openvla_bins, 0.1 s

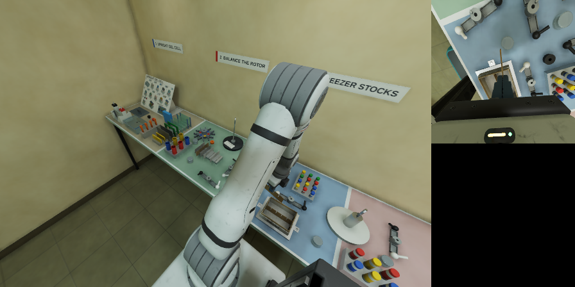R 269 216 765, -1 74 67, 79 -41 46, 0. Base. Camera 1580, 0 -74 -67

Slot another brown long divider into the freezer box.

138 139 123 127 121 121 0 128 128 128
